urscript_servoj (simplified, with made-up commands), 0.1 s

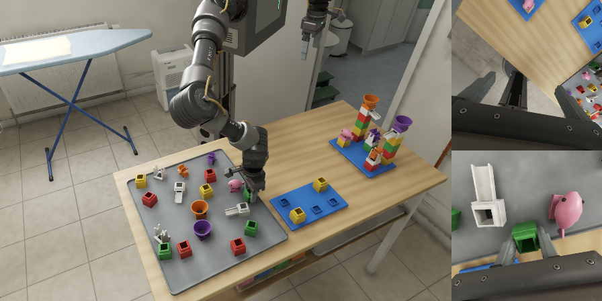R joints 51 65 -98 103 -48 -24 64, 330 -446 29, 0 0 -100, -83 56 0, 37. L joints 122 -4 -97 126 -63 21 -137, 317 -12 412, 0 0 -100, 0 -100 0, 110. Torso joints 918. Base. Camera 656 -1144 953, -39 62 -68, 85 53 1
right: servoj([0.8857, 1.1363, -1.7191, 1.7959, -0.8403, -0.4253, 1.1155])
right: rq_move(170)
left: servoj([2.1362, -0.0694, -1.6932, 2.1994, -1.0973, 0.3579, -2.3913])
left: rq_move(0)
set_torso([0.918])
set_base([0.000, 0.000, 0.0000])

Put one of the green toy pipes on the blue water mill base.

right: servoj([0.9240, 1.1472, -1.7435, 1.8249, -0.8572, -0.4236, 1.1401])
right: rq_move(193)
left: servoj([2.1379, -0.0684, -1.6917, 2.1995, -1.0974, 0.3601, -2.3914])
set_torso([0.917])
set_base([0.000, 0.000, -0.0002])
